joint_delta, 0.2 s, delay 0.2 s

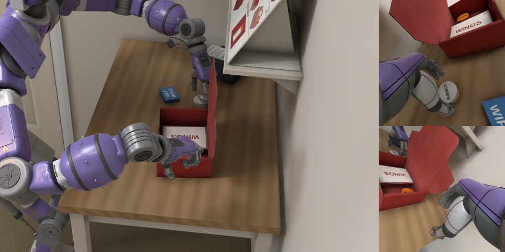R joints 60 58 -15 101 86 -67 -26, 543 -281 934, 15 15 -98, 70 69 21, 53, tips 15 13 125, 24 81 125, 6 81 126, -10 41 66. L joints 87 53 -64 90 -93 55 153, 561 202 826, 0 0 -100, -58 81 1, 70, tips 15 -5 125, 24 -90 126, 6 -89 125, -10 -40 66. Torso joints 379. Base. Camera 612 -1300 1892, -4 78 -63, 99 9 4

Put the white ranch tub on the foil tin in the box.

R499500500500500500500499t500500500i500500500m500500500r500500499 L478490495481494476482501t500499500i500501500m500500500r500500500
